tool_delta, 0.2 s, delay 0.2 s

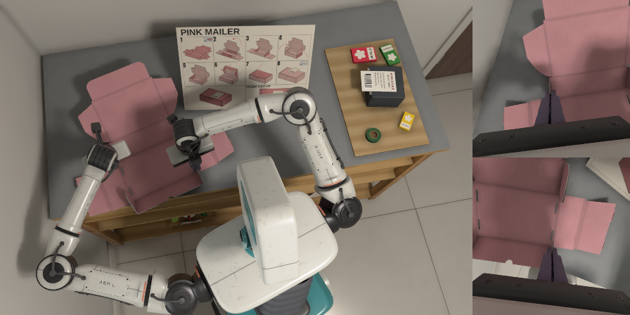R -125 1313 417, 2 100 -5, 90 0 44, 2. L -394 1312 457, -18 92 36, 90 0 43, 2. Base. Camera 1373, 0 95 32, 100 0 0

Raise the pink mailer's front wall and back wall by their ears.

R516500504500467500498 L487499495500527500498 B500500500
